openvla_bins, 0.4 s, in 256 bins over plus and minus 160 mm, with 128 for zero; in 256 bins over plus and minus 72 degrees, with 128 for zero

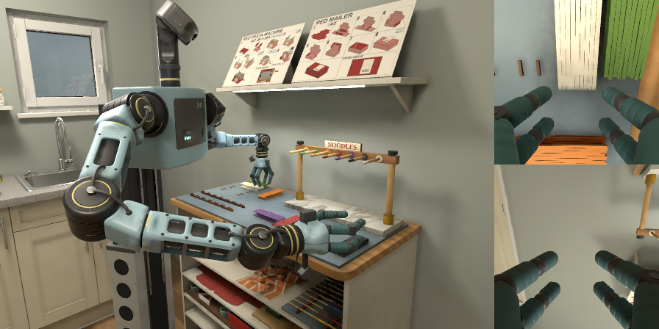R 220 134 701, 92 -10 39, -40 -17 90, 36, tips 18 -26 131, 19 26 131, -19 26 131, -19 -26 131. L 78 93 1688, 2 98 20, 76 -15 64, 49, tips 18 33 131, 19 -32 131, -19 -32 131, -19 32 131. Base. Camera 1368, -2 -98 -20

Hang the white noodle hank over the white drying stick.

128 128 128 128 128 128 82 128 128 128 128 128 128 128 128 128 128 128 128 128 146 131 128 128 128 111 128 128 128 128 128 128 128 128 128 128 128 128 128 128 128
